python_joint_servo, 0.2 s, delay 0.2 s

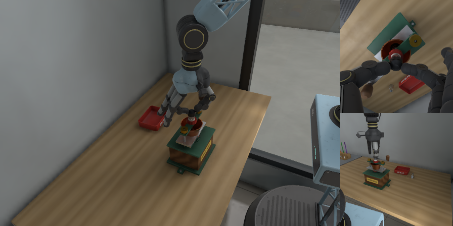R joints 16 17 34 120 -13 46 -10, 574 127 224, 1 0 -100, 81 59 1, 19, tips 0 -23 159, 30 96 176, 0 19 160, -30 103 173. Torso joints 481. Camera 366 763 767, 32 -70 -63, -93 -37 -6
arm.servo_j([0.274, 0.299, 0.595, 2.092, -0.234, 0.804, -0.167])
arm.gripper.move(0.019)
arm.move_thumb(0.000, -0.023, 0.159)
arm.move_index(0.030, 0.096, 0.176)
arm.move_middle(0.000, 0.019, 0.160)
arm.move_ring(-0.030, 0.103, 0.173)
torso.move(0.481)

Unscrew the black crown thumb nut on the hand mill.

arm.servo_j([0.342, 0.316, 0.682, 2.091, -0.280, 0.817, -0.586])
arm.gripper.move(0.004)
arm.move_thumb(0.000, -0.013, 0.153)
arm.move_index(0.030, 0.095, 0.176)
arm.move_middle(0.000, 0.003, 0.152)
arm.move_ring(-0.030, 0.108, 0.170)
